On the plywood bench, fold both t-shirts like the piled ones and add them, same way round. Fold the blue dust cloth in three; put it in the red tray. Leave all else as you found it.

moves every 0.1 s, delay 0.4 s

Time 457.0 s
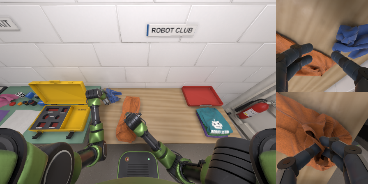C552 R492688312506600499547496412000t500492646i512503647m488504648e558660244 L440680365525596510466499594032t500525646i512476646m488476646e447658263 E500552

R491521499500499496500
R494516499501499497500
R497509499
hold
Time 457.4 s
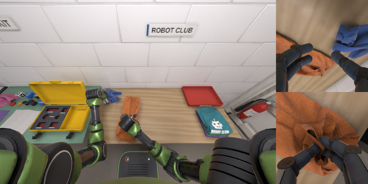C552 R487695312513599499548493413000t500492646i512503647m488504648e554660246 L440680365525596510466499594032t500525646i512476646m488476646e447658263 E500552

R500501499500500500500
hold
hold
hold
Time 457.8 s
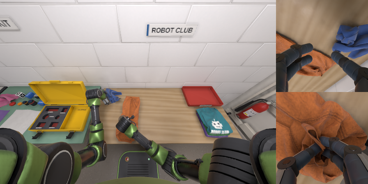C552 R485701312517599500549491413000t500492646i512503647m488504648e553660247 L440680365525596510466499594032t500525646i512476646m488476646e447658263 E500552

R501501498500500499500
R500504497501500497500
R500507495501500496500
R499509495501500495500
R499508495500500495500
R499506497500500496500
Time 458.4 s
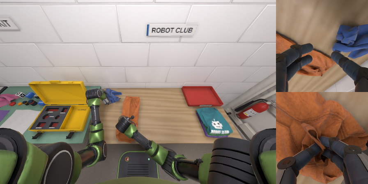C552 R485701312517599499549491413000t500492646i512503647m488504648e553660247 L440680365525596510466499594032t500525646i512476646m488476646e447658263 E500552

hold
R501502498
hold
hold
